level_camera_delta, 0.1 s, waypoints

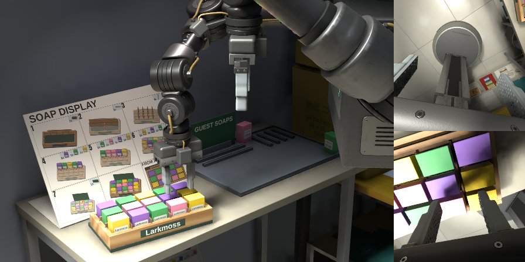R -59 717 1465, 0 100 0, 89 0 45, 51. L 81 393 1200, 0 100 0, 11 0 99, 110. Base. Camera 821, -1 36 93, 100 2 0

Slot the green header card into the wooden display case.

R534482611500535500500 L501500501500500500500 B500500500
